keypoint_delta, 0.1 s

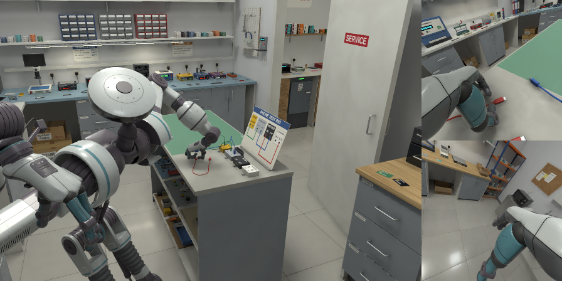R -295 423 554, 0 100 0, 92 0 -40, 119, tips 21 -14 152, 30 130 154, 6 130 155. L -96 914 1921, 2 96 29, 100 0 -6, 11, tips 24 -36 133, 26 -80 135, 9 -55 92. Base. Camera 1825, 0 38 93, 100 0 0

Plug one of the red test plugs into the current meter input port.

R500500501 L500502500503501499494501499t500500500i500500500m500500499 B500500500
